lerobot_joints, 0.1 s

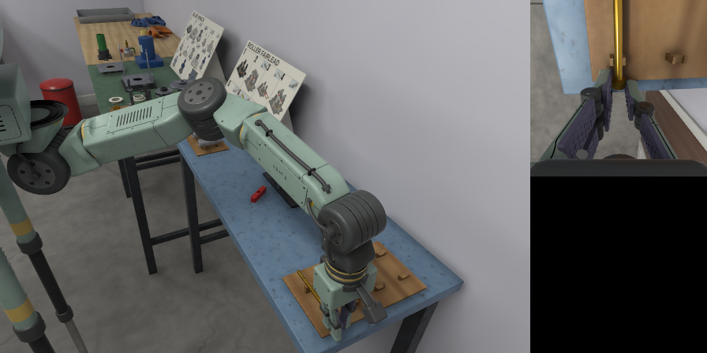R joints 21 111 108 68 -111 -82 -172, 625 -504 35, 9 0 -100, 100 -4 9, 14. Torso joints 617. Base. Camera 315 -775 603, 40 72 -56, 88 -47 3
{"j1.pos": 20.6, "j2.pos": 110.9, "j3.pos": 108.0, "j4.pos": 68.4, "j5.pos": -111.1, "j6.pos": -81.6, "j7.pos": -172.5, "grip.pos": 12, "t1.pos": 617.0, "forward.pos": 0.0, "left.pos": 0.0, "turn_left.pos": 0.0}

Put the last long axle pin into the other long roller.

{"j1.pos": 20.4, "j2.pos": 111.6, "j3.pos": 107.3, "j4.pos": 68.0, "j5.pos": -111.5, "j6.pos": -82.6, "j7.pos": -172.1, "grip.pos": 6, "t1.pos": 617.1, "forward.pos": 0.2, "left.pos": 0.0, "turn_left.pos": 0.0}
